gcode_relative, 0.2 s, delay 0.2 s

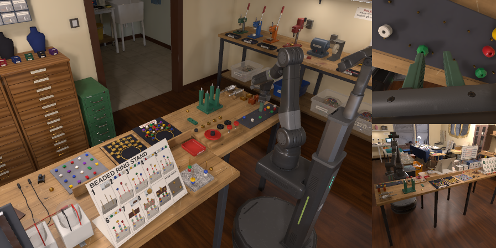R 416 -236 75, 0 1 -100, 40 -92 -1, 26. Base. Camera -469 1263 1065, 61 -55 -56, -66 -75 1

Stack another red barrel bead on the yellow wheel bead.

G91 G1 X8.1 Y-32.8 Z-5.2
